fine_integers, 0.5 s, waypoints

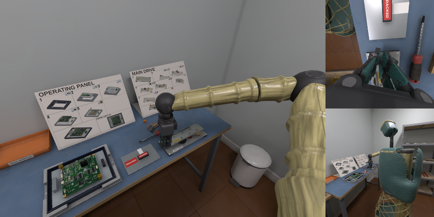R 583 -204 53, -1 0 -100, 99 -14 -1, 8. Base. Head -20 35. Camera 133 -30 605, 77 -27 -58, -33 -94 0
58286,-20364,5347,-23628,-20558,116,786,0,0,0,-3410,6195

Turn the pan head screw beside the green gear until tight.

58781,-20543,5323,-26742,-16409,71,0,5,1,3,-3407,6195
